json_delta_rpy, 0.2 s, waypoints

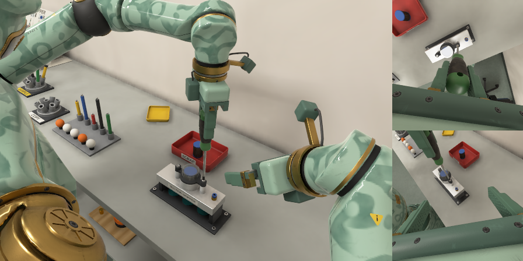R 431 -260 269, 25 71 -66, 94 -33 0, 110. L 440 -106 276, 1 0 -100, -48 -88 -1, 32. Base. Camera 80 -455 614, 57 60 -57, 75 -66 5

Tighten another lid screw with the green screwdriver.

{"right": {"position": {"x": 0.2, "y": -0.2, "z": 0.1}}, "left": {"position": {"x": 0.1, "y": 1.9, "z": -3.5}, "rotation": {"roll": 0.3, "pitch": 0.4, "yaw": -28.0}, "grip": 0.20}}
